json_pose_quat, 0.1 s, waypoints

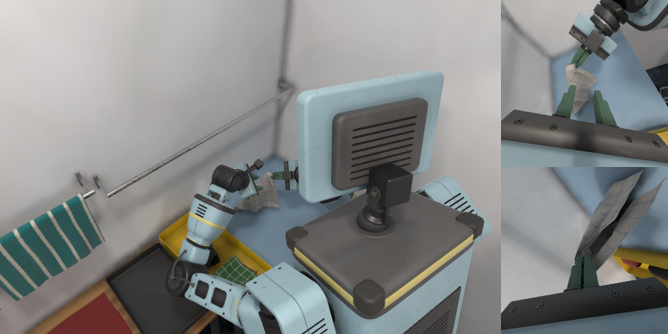R 570 -90 198, 74 45 -50, -65 30 -70, 2. L 508 23 276, 23 -69 -69, -89 14 -44, 32. Base. Camera -122 456 1099, 60 -39 -70, -52 -85 2
{"right": {"position": [0.570, -0.090, 0.198], "rotation": [0.491, -0.582, 0.640, -0.099], "gripper": 0.002}, "left": {"position": [0.508, 0.023, 0.276], "rotation": [0.118, 0.538, -0.744, 0.378], "gripper": 0.032}, "base": [0.000, 0.000, 0.000]}

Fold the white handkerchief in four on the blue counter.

{"right": {"position": [0.572, -0.089, 0.210], "rotation": [0.476, -0.622, 0.607, -0.134], "gripper": 0.004}, "left": {"position": [0.503, 0.022, 0.273], "rotation": [0.119, 0.576, -0.698, 0.410]}, "base": [0.000, 0.000, -0.001]}
